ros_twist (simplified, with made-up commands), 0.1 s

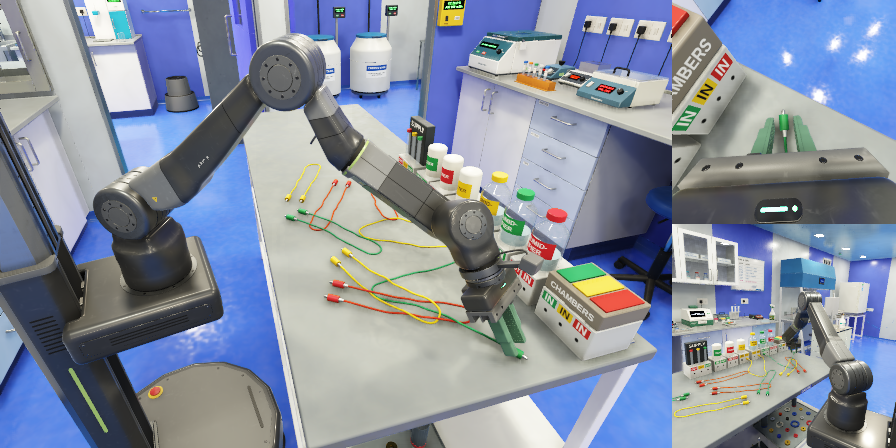R 584 -537 27, 21 -52 -83, -93 -38 0, 27. Base. Camera 125 -812 547, 37 77 -53, 90 -44 -2

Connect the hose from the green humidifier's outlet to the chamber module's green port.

twist: {linear: {x: 0.000, y: 0.001, z: -0.027}, angular: {x: 0.00, y: 0.00, z: 0.00}}
gripper: {position: 0.027}
cmd_vel: {linear: {x: 0.000, y: 0.000}, angular: {z: 0.00}}
